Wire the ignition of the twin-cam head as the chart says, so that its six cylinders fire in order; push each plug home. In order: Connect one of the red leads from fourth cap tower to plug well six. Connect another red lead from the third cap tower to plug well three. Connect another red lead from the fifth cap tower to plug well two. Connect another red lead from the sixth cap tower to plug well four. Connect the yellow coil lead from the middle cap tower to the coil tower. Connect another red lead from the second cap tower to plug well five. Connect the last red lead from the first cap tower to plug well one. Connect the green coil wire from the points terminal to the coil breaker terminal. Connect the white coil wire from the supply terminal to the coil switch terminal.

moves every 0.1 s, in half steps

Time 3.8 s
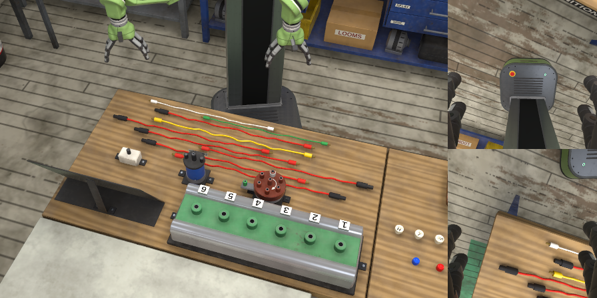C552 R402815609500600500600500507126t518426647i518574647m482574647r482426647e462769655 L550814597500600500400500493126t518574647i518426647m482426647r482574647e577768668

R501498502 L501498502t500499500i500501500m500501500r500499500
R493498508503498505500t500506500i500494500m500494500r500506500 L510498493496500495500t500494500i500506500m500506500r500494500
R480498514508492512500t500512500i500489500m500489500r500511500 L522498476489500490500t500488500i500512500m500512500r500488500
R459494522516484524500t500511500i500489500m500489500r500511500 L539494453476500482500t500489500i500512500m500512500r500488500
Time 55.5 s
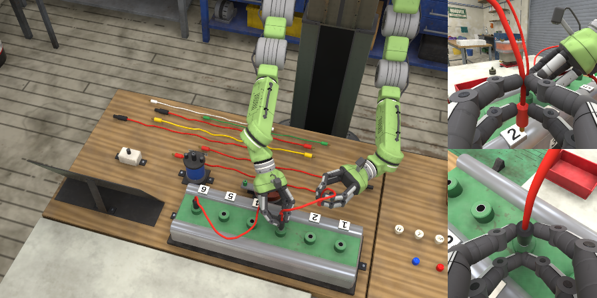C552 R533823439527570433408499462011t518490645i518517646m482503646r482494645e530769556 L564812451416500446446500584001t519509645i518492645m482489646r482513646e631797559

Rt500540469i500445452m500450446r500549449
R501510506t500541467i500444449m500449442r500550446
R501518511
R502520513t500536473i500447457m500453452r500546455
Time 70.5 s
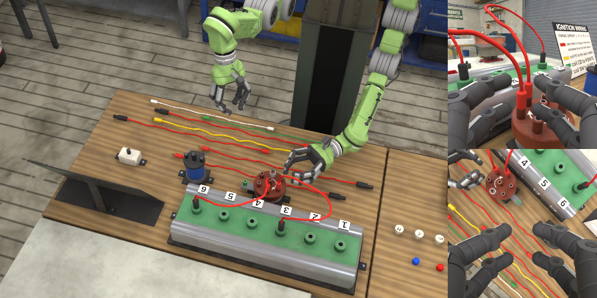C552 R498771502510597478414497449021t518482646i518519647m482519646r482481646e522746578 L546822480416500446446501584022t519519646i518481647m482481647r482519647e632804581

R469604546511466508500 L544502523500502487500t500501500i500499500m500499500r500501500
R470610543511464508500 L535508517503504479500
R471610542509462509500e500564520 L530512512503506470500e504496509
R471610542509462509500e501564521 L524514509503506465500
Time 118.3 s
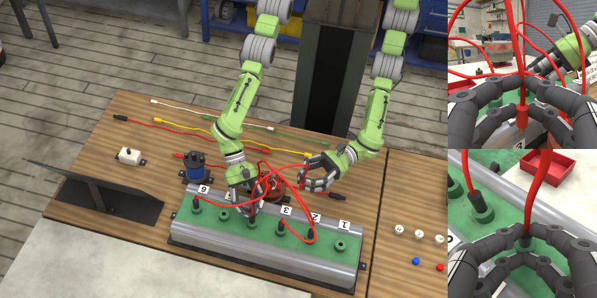C552 R512824446528566430408498462002t519496647i518514647m482505647r482496646e521771560 L552812464416500446446500584001t518508644i518491644m482489645r482512645e629799569

R503570521t500539469i500445454m500451453r500548453
R502566519t500539468i500445453m500451451r500549452
R501550515t500540467i500444451m500450450r500549450
R501532511i500444450m500450448r500550449
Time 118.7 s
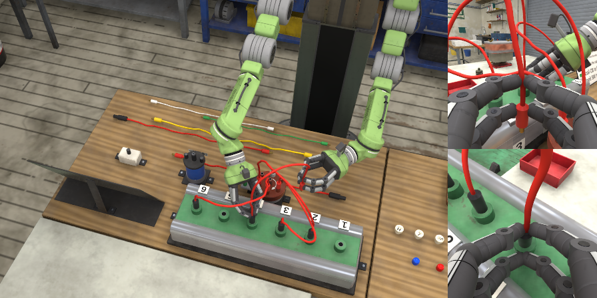C552 R512823446528566430408498462002t519496647i518514647m482505646r482496646e520771560 L552812464416500446446500584001t518508644i518491644m482489645r482512645e629799569

R501514506t500541466i500443449m500449448r500550448
R499498503t500542465i500443448m500449446r500551447
R499496503t500542464i500443446m500448445r500551445
Rt500543463i500443445m500448444r500551444
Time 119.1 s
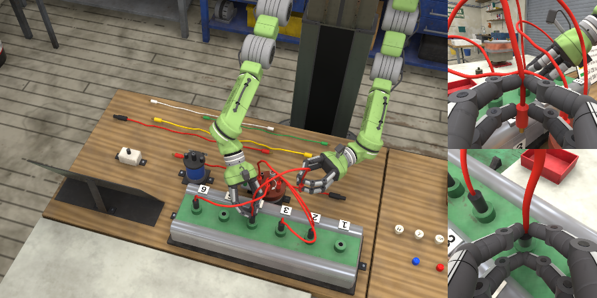C552 R512823446528569434408500461002t518496647i518514647m482505646r482496646e520770560 L551812463416500446446500584001t518508644i518491644m482489645r482512645e629800569

Rt500543462i500442444m500448442r500552443
Rt500544461i500442442m500447441r500552441
Rt500544460i500442441m500447439r500552440
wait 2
Rt500544461i500442442
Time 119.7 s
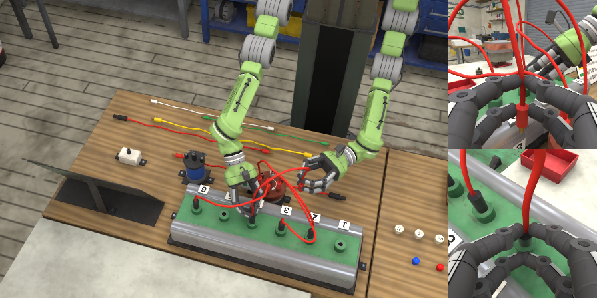C552 R512823446528570434408500461002t518495646i518514647m482505646r482496646e520769560 L551812464416500446446500584001t518508644i518491644m482489645r482512645e629799570

Rt500539467i500445450m500451449r500549450
Rt500519486i500465478m500472478r500527479
Rt500493498i500496497m500505497r500495498
Rt500485500i500507500m500516500r500484500
R501498506t500484501i500510501
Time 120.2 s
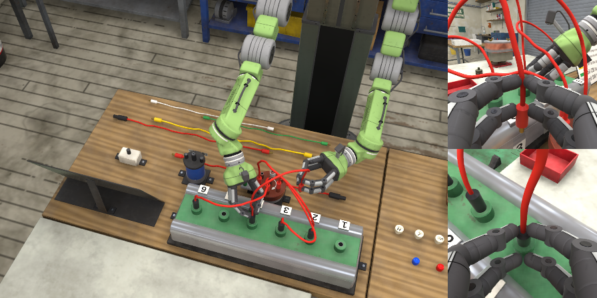C552 R511823446528570434408501462013t518485646i518515646m482513645r482488645e520769559 L551812463416500446446500584001t518508644i518491644m482489645r482512645e629799570

Ri500511501
Rt500496500i500505500m500505501
Rt500501500i500501500r500498501
Ri500499500
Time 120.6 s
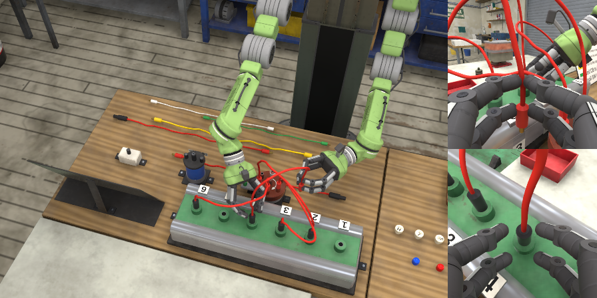C552 R511823446528570434408501462027t518479646i518522646m482520646r482480646e520769560 L551812464416500446446500584001t518508644i518491644m482489645r482512645e629799570

hold
Ri500499500
hold
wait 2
R499492507
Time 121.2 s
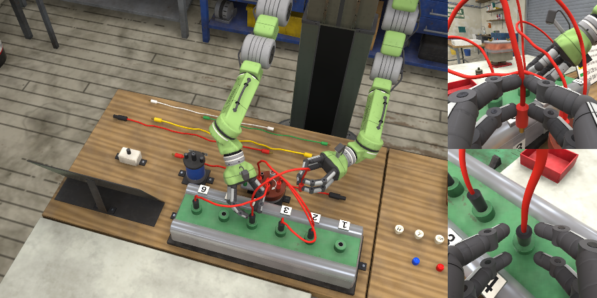C552 R511823446528570434408501461025t518479646i518521646m482520646r482480647e520769560 L551812464416500446446500584001t518508644i518491644m482489645r482512645e629799570

R496484515
R490470527e500514522
R486456540
R486438544505500502500
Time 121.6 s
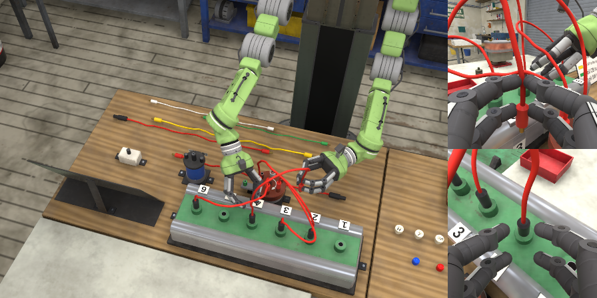C552 R509816452528570434408500462025t518479646i518521646m482520646r482480647e521772565 L551812464416500446446500584001t518508644i518491644m482489645r482512645e629800570

R486422540511500504500
R489406527516500506500 L503498505
R495396518522500509500 L504500509
R498388510527498511500 L507500523
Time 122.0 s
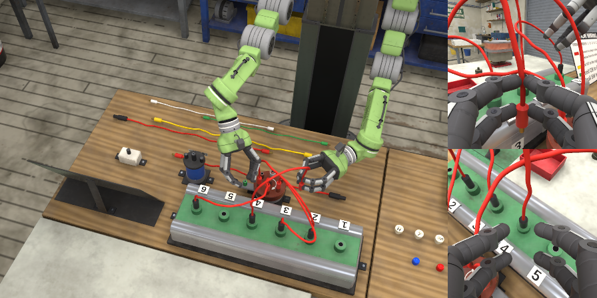C552 R507796458523579443407500462025t518479646i518521646m482520646r482480647e520764565 L551812465416500446446500584001t518508644i518491644m482489645r482512645e630800570

R499384507529498510500 L511498546501500502500
R499380507529500510500 L504498569
R502380508528500513500 L490496587503500501500
R502386508528500513500e500390445 L464492588
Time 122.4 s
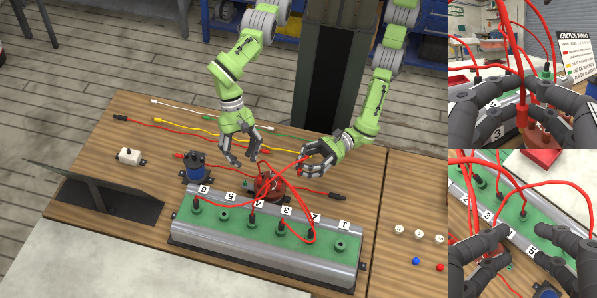C552 R506775459517590459408500462025t518479646i518521646m482520646r482480647e520741555 L551812477416501446446499584001t518508644i518491644m482489645r482512645e634801583

R501396506525500510500e500398449 L438494580e508500525
R500418504520500508500e501418460 L421500557501502502500
R497444504514500507500e500440471 L413508532
R499468503508500503500e500464482 L420512509501500502500
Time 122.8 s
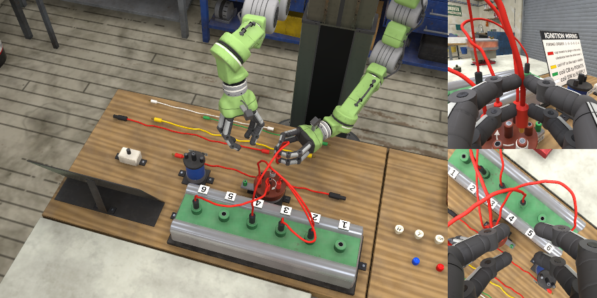C552 R505757460511596473408500462025t518479646i518521646m482520646r482480647e520724546 L536812490416501446446497584001t518508644i518491644m482489645r482512645e633801586

Re500486491 L432516492e463500460
L451512486
L469508486
L485508492
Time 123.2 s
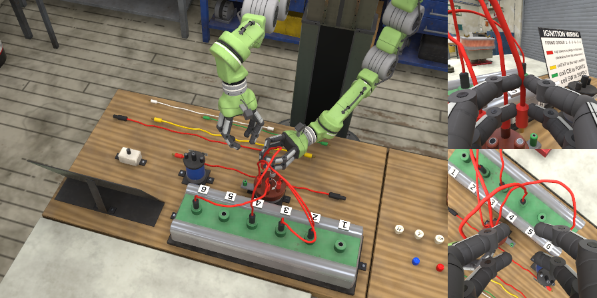C552 R505756460511596475407501462025t518479646i518521646m482520646r482480647e520722546 L524816487416500446446497584001t518508644i518491644m482489645r482512645e627802579

R504496503
hold
L504500503502500499500
hold
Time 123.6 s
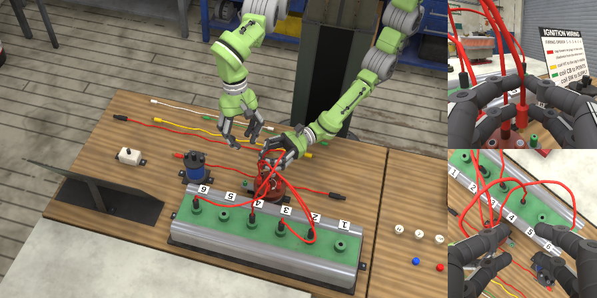C552 R505755460511596474408500462025t518479646i518521646m482520646r482480647e520722546 L523816487416501446446496584001t518508644i518491644m482489645r482512645e626802578

L501498502
hold
L501502502497502499500
L503508505494502501500
R502498504501500502500 L504512505494500501500
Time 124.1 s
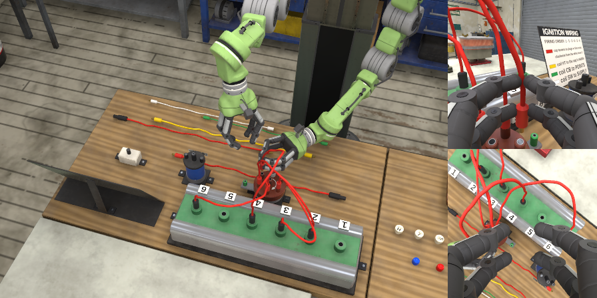C552 R505755460511596474408500462025t518479646i518521646m482520646r482480647e520722546 L523817487415500447447498585001t518508644i518491644m482489645r482512645e626802578

L504512503
R502498504500500500500 L501510502
L501510502
L501510502
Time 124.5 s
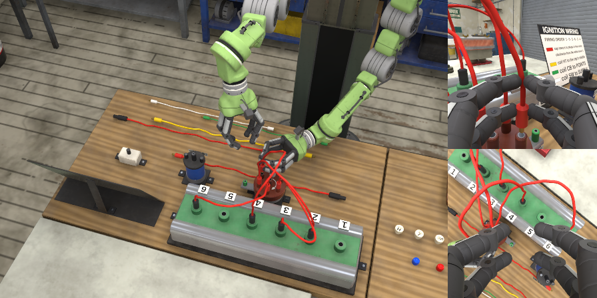C552 R505755460511596475408500462025t518479646i518521646m482520646r482480647e520722546 L523819487415499447447499585001t518508644i518491644m482489645r482512645e626803578

L501510502
L501506502
L502508504
L504508503
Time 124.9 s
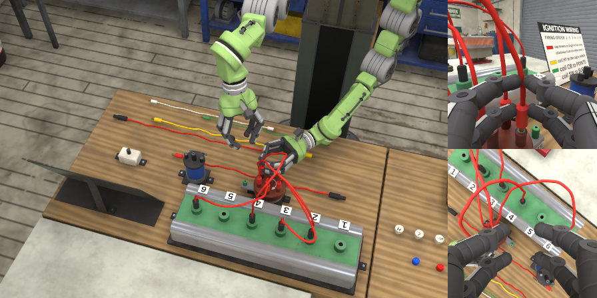C552 R505755460511596475408500462025t518479646i518521646m482520646r482480647e520722546 L523821487415499447447499585001t518508644i518491644m482489645r482512645e626804578

hold
L501504502
hold
hold
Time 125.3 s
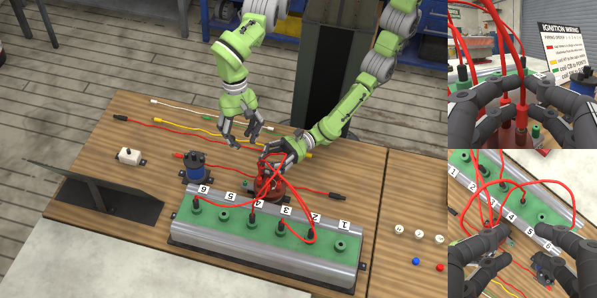C552 R505755460511596475408500462025t518479646i518521646m482520646r482480647e520722546 L523821487415499447447499585001t518508644i518491644m482489645r482512645e625804578

L503506501
L504514503t500463470i500549452m500552451r500447451
L504522505t500462469i500550450m500553449r500447448
L504526505m500553448r500446448
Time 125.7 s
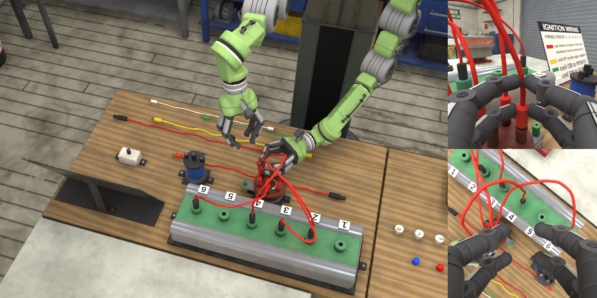C552 R505755460511596475408500462025t518479646i518521646m482520646r482480647e520722546 L524823487415498447447500585001t518508644i518491644m482489645r482512645e625804577

L507534506
L508542507t500462469
L509546509
L509544509
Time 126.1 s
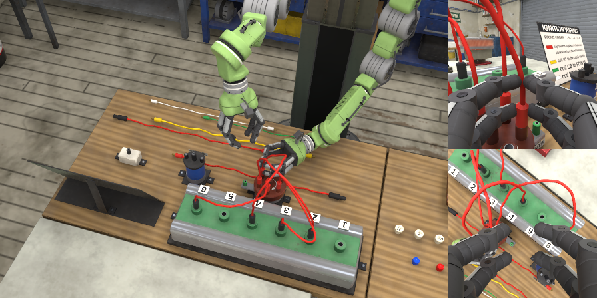C552 R505755460511596475408500462025t518479646i518521646m482520646r482480647e520722546 L524824487415496447447500585001t518508644i518491644m482489645r482512645e625804576

hold
R499502498 L508536507
L507528506
L504520505
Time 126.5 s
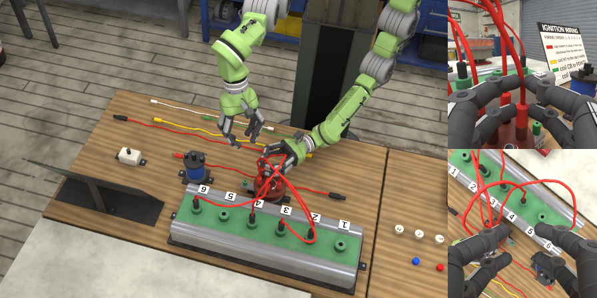C552 R506755460511596475408500462025t518479646i518521646m482520646r482480647e520722545 L524824487415497447447500585001t518508644i518491644m482489645r482512645e625804576

L504512505
L504512505
L504512505
hold
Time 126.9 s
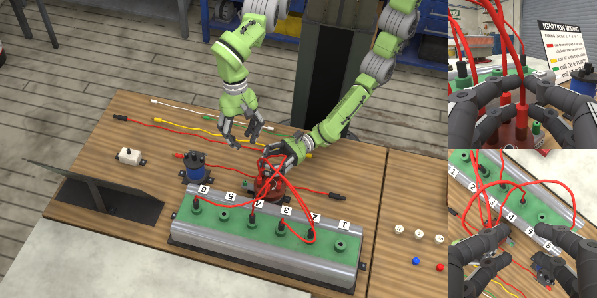C552 R505755460511596475408500462025t518479646i518521646m482520646r482480647e520722546 L523824487415498447447499585001t518508644i518491644m482489645r482512645e625804577

hold
R498504514t500502500i500497500m500497500r500504499 L504508505502500499500t500465473i500548456m500550455r500449455
R491510528t500508498i500489497m500489497r500512496 L504506505t500481488i500531480m500533479r500466479
R481516549t500502499i500496499m500496499r500505499 L504502505t500502500i500502499m500505498r500494498
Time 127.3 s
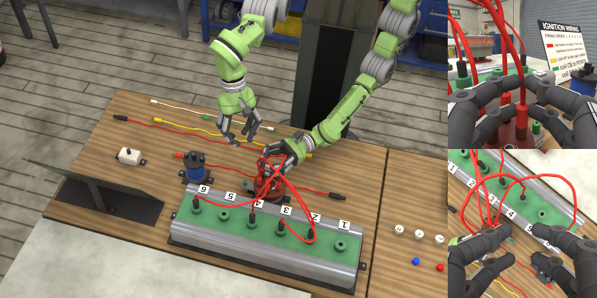C552 R504757463511596475408500462019t518482646i518518646m482517646r482484646e520724548 L524824487415498447447499585001t518508644i518491644m482489645r482512645e625804577

R474522567500498500500t500499501i500501501m500502501r500497501 L504500505t500511502i500490502m500493501r500507501
R470528585503494501500 Lt500511502i500488502m500492501r500507501
R464532597504490503500t500498501m500504501e489550561 Lt500510503i500487503m500492501r500507501
R462536602504486503500i500502500e489550561 L501496502t500503501i500495501m500496501r500503501
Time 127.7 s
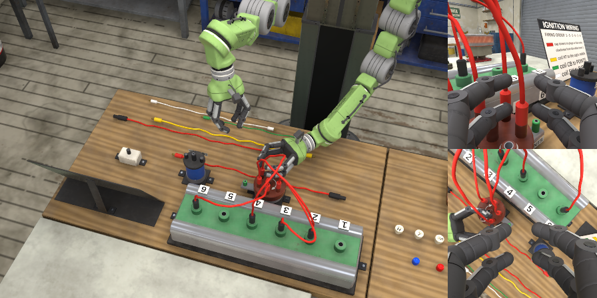C552 R498762479510596475409499459021t518481647i518518647m482518647r482481647e518735560 L524824487415499447447499585022t518520646i518481646m482481646r482519646e626805578

R462538602506480504500e491542560 L504496503m500499500
R464542597507474506500 L510494506t500498500i500502500m500501500r500499500
R467550593510472506500 L519494513t500499500
R470558587510472506500 L534492521i500501500
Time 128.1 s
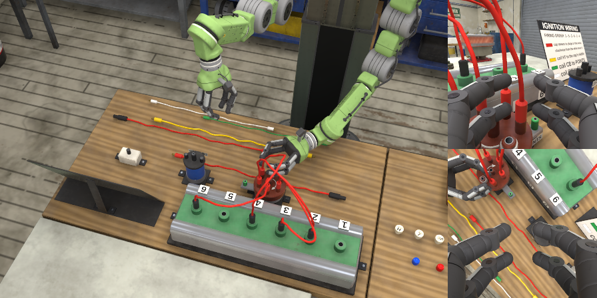C552 R488773502510598481419497442022t518481647i518519647m482519646r482481647e517744574 L526823489415499447447499585022t518519647i518481647m482481646r482520647e627805579

R475566583508472507500 L549490528
R481578577508470507500 L558490530500502496500
R486582573508470507500 L561490522500504491500
R494586567508472507500e513570536 L558498506499508485500
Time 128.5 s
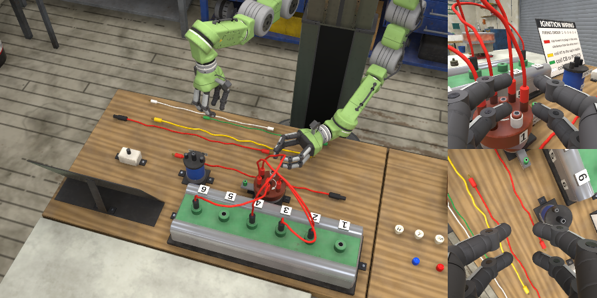C552 R484790519508599487434496425022t518481647i518519647m482519646r482481647e519756584 L539822494414504449449501586022t518519647i518481647m482481646r482519647e635805588

R501592564508472507500e521570539 L556506491502510477500e509486509
R510594559508472507500e526566541 L553512477504512471500
R520596557508472507500e533556546 L553518471504514467500e496492491
R524594555508472507500e536552547 L553516471505516464500e491492471
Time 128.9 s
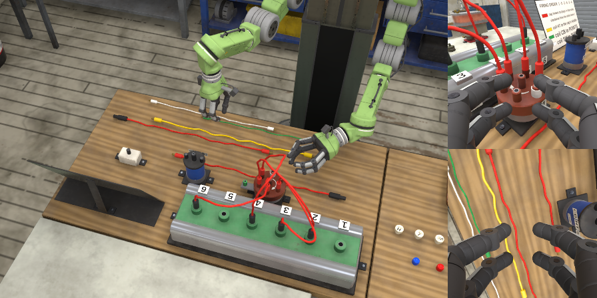C552 R486811531504600494451497413022t518481647i518519647m482519646r482481647e525770594 L550826490413524457458510590022t518519647i518481647m482481646r482519647e635802588

R525594552508472507500 L552516475504516463500e491488467
R522592547505474506500 L555512485504514463500
R519590540504478505500 L554510497505514464500
R514576529504486503500 L555508509505514464500
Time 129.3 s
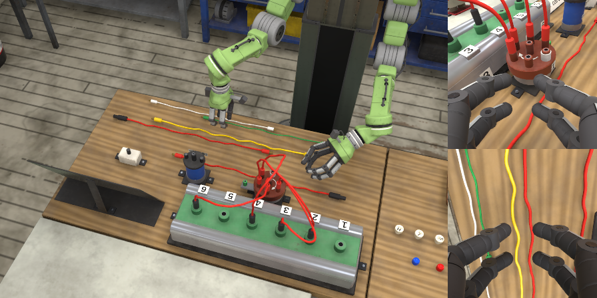C552 R491830540501600499467499406022t518481647i518519647m482519646r482481647e531783603 L562829487418548468472516595022t518519647i518481647m482481646r482519647e634799582

R509562520504490503500 L556506516504516463500
R505544511 L558504519504516463500
R502528504 L558500519505516464500
R500512500 L557498517503516465500
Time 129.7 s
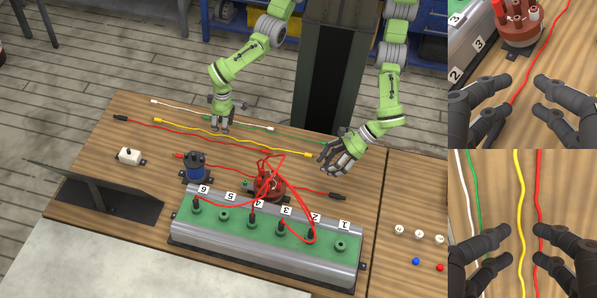C552 R491839542500600500470500405022t518481647i518519647m482519646r482481647e533787606 L575830491431569478487518598022t518519647i518481647m482481646r482519647e634796580

L555498518503516465500
L555496518504516463500
L555494518504518463500
L554494516505518464500
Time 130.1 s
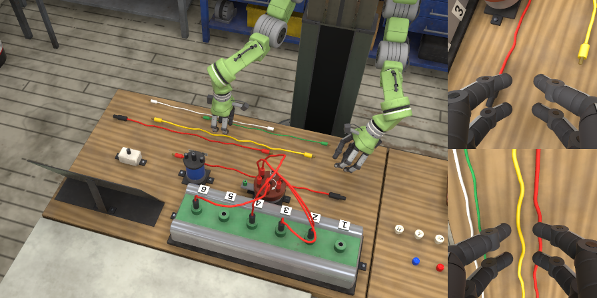C552 R491839542500600500470500405022t518481647i518519647m482519646r482481647e533788606 L588830495451586487503517599022t518519647i518481647m482481646r482519647e634793577

L554494516505516464500
L555494518505516464500
L555496518505518464500
L555496518505518464500
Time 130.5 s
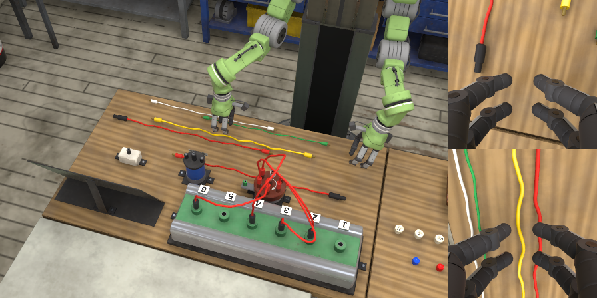C552 R491839542500600500470500405022t518481647i518519647m482519646r482481647e533788606 L600830498471595494516511598022t518519647i518481647m482481646r482519647e633790575

L552496517505516464500
L547502515504514467500
L543512515504514471500
L532524511501510479500
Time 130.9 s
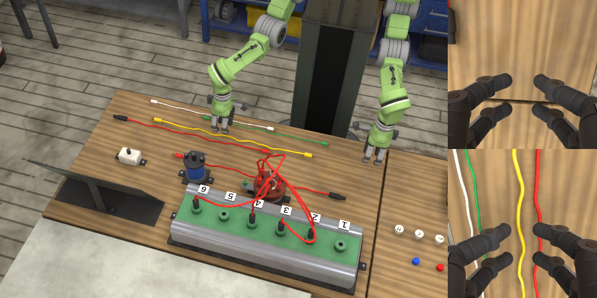C552 R491839542500600500470500405022t518481647i518519647m482519646r482481647e533788606 L611831501494600499528503596022t518519647i518481647m482481646r482519647e633788574

L520534508501506488500
L509532505502504495500
L504524503501502497500
L501514502
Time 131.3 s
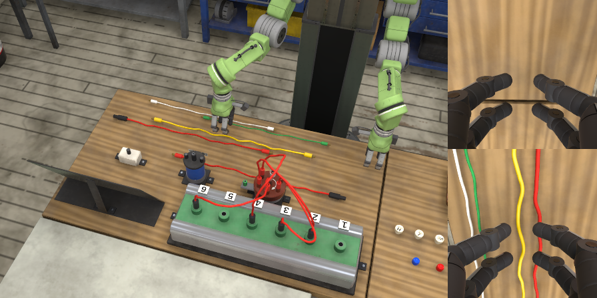C552 R491839542500600500470500405022t518481647i518519647m482519646r482481647e533788606 L614838502500600500531500595022t518519647i518481647m482481646r482519647e633790575

hold
hold
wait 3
R503500501 L498500501
hold
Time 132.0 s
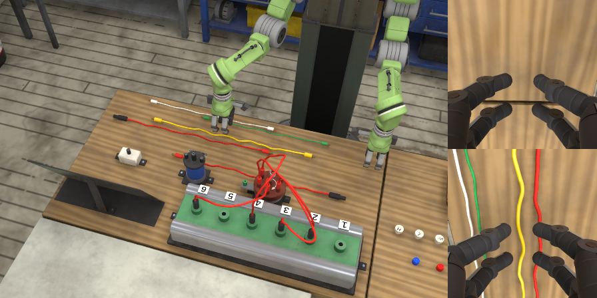C552 R491839542500600500470500405022t518481647i518519647m482519646r482481647e533788606 L614838502500600500531500595022t518519647i518481647m482481646r482519647e633791575

R501500502
hold
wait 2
B500494500
B500483500
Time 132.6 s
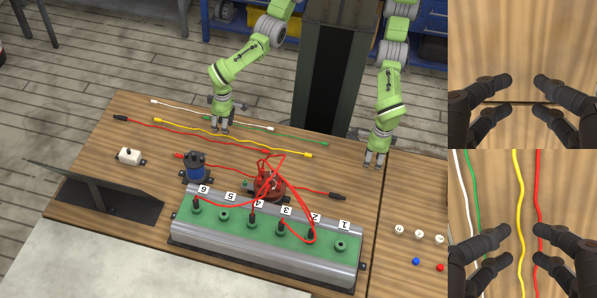C552 R491839542500600500470500405022t518481647i518519647m482519646r482481647e533788606 L614838502500600500531500595022t518519647i518481647m482481646r482519647e632791575

B499471500
B499461500
B499453500
B499446499
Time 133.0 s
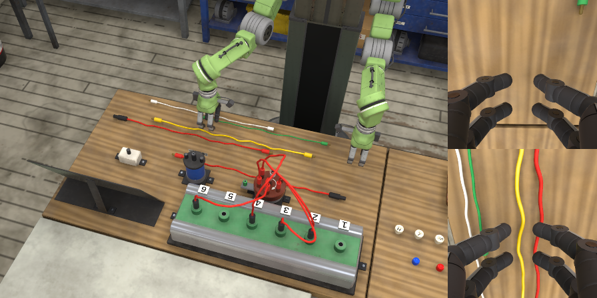C552 R476839547500600500470500405022t518481647i518519647m482519646r482481647e518788611 L599838507500600500531500595022t518519647i518481647m482481646r482519647e617791580

B498443499
B498442500
B498444500
B499448500
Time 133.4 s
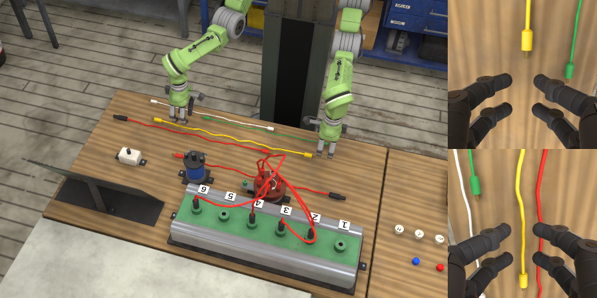C552 R452839555500600500470500405022t518481647i518519647m482519646r482481647e494788619 L575838515500600500531500595022t518519647i518481647m482481646r482519647e594791588

B499455499
B499463500
B499474500
B500485500
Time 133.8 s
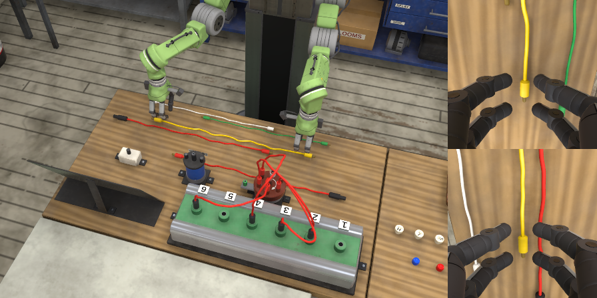C552 R436840561501600500470500405022t518481647i518519647m482519646r482481647e479788624 L558838520501600500531500595022t518519647i518481647m482481646r482519647e578791593

hold
hold
L504500500
hold
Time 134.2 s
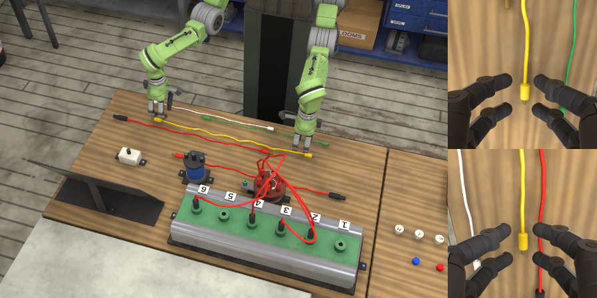C552 R436839561500600500470500405022t518481647i518519647m482519646r482481647e478788625 L558838520500600500531500595022t518519647i518481647m482481646r482519647e577791594

hold
hold
hold
hold
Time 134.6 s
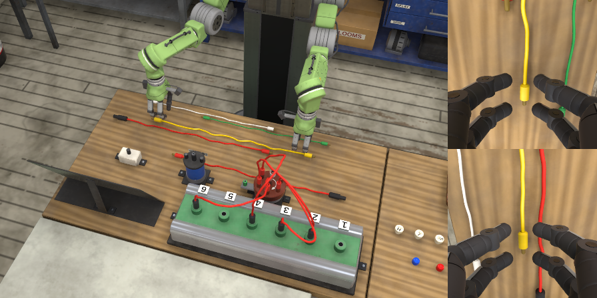C552 R435839561500600500470500405022t518481647i518519647m482519646r482481647e478788625 L558838520500600500531500595022t518519647i518481647m482481646r482519647e577791594

hold
R503510501 L504512503
R503524501 L502526504
R503536501 L503538505
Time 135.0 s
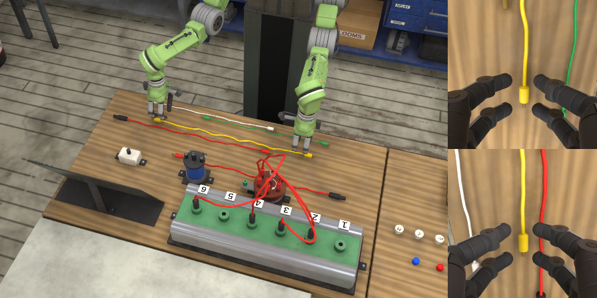C552 R436842561500600500470500405022t518481647i518519647m482519646r482481647e478789625 L558841521500600500531500595022t518519647i518481647m482481646r482519647e577792594

R502544499 L503546505
R502544499 L503548505
R503540501 L502542504
R504528503 L502530504
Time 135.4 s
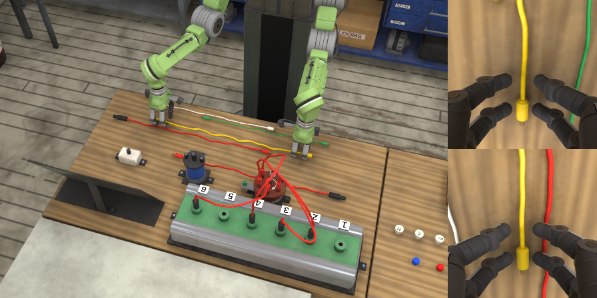C552 R436851561500600500470500405022t518481647i518519647m482519646r482481647e478791625 L558851521500600500531500595022t518519647i518481647m482481646r482519647e578795596

R503514501 L502516504
R501506502
R501506502500500500500r500501500 L501506502
hold
